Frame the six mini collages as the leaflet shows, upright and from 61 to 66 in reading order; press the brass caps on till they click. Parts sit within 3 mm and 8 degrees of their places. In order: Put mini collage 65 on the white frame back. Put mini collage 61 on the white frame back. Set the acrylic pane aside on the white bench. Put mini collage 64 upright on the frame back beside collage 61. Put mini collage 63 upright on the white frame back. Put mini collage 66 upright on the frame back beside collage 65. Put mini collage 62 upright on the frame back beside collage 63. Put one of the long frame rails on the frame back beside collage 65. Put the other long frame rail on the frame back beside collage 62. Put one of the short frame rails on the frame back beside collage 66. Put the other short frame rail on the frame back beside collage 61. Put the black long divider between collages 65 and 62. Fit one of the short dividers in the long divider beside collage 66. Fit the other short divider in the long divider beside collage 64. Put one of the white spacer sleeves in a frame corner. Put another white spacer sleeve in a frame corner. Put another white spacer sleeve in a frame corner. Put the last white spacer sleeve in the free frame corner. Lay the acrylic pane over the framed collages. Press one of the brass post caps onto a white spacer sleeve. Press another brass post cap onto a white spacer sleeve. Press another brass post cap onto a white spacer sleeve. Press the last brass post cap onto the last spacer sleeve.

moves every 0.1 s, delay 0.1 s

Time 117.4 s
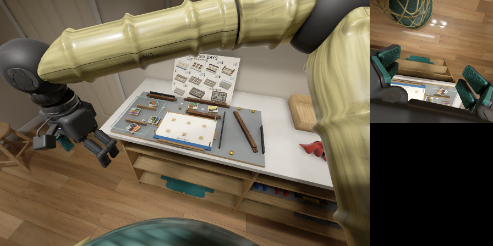C544 R441582313500600500408500538112e560509328 E523544

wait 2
Re500498501
R500501500
Re499494502
Re498492503
Re498490503
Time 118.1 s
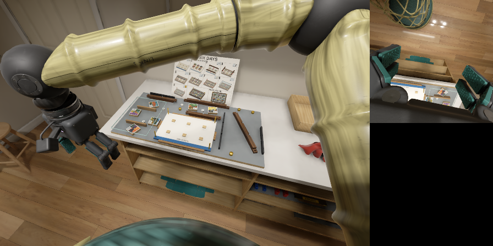C544 R441587313500600500408500538112e559512329 E523544

Re498490504
Re498488504
Re497487504
Re497488504
Re497488504
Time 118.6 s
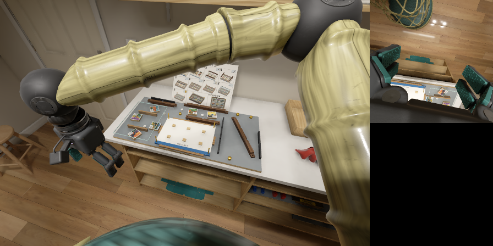C544 R441596313500600500408500538112e558515331 E523544

Re497487504
Re497487504
Re497487504
Re497489503
R500499500e498490503
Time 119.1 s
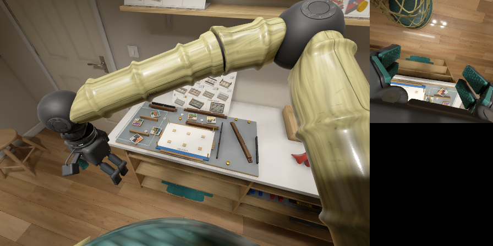C544 R441607313500600500408500538112e556519333 E523544

Re498491502
Re498492502
R500499499e498494502
Re499495501
hold
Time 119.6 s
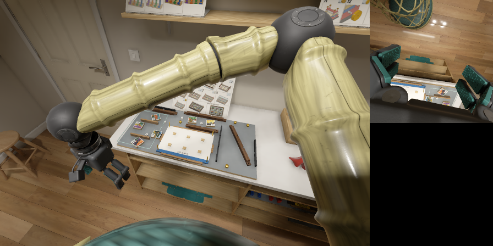C544 R441613313500600500408500538112e555522334 E523544

hold
hold
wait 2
B500500502
B500500508
R500500500 B500500515
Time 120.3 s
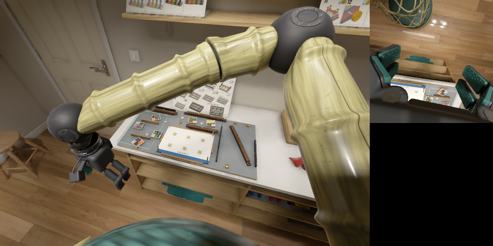C544 R441613313500600500408500538112e555522334 E523544

B500500522
B500500529
B500500536
R499500499 B500500542
B500500549
